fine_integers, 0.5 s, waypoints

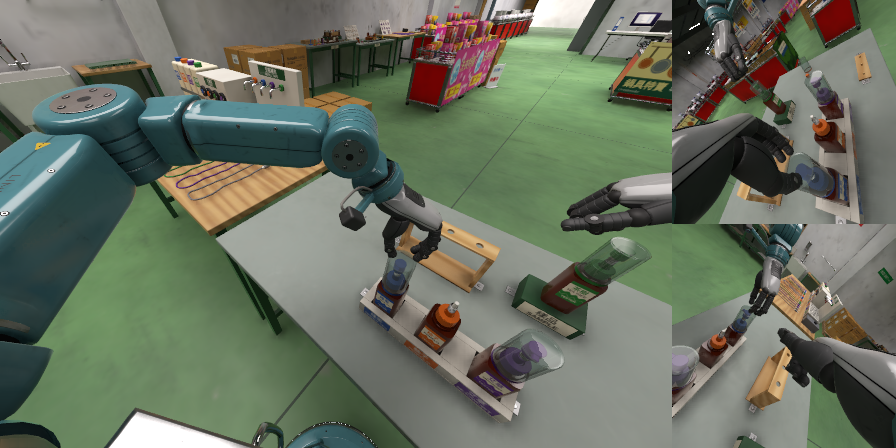R 441 -310 1093, 0 0 -100, 58 82 0, 0, tips 65 96 80, 22 54 79, 5 54 83. L 427 -51 1026, 0 0 -100, -21 98 0, 27, tips 15 -26 125, 24 -68 126, 7 -67 125. Base. Head 12 45. Camera 157 17 1341, 70 15 -70, 21 -98 0
44088,-30987,109290,9508,29924,-24,0,6474,9587,7971,2248,5437,7908,505,5435,8323,42721,-5108,102617,3335,-31212,-1,2665,1509,-2600,12479,2390,-6784,12591,651,-6746,12533,0,0,0,2102,7784

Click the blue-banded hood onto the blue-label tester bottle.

44112,-30989,109276,9509,29924,-25,0,6476,9595,7961,2248,5441,7917,506,5439,8334,42731,-5111,101610,3335,-31211,-1,2172,1511,-2833,12478,2391,-6505,12592,651,-6509,12536,-2,-4,-1,2102,7784
